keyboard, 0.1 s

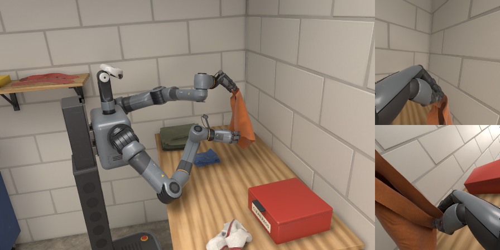R 219 630 1417, 70 28 66, 69 0 -72, 0, tips 16 38 124, 24 55 125, 6 55 126, -13 53 121. L 214 389 1456, 77 62 16, -8 35 -93, 0, tips 14 -42 124, 23 -45 123, 6 -53 126, -13 -48 121. Base. Camera 844, -2 37 93, 100 6 0

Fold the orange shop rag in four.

R> f1 z20 thumb 0 -2 0 index 0 1 1 middle 0 3 0 ring 0 -2 0
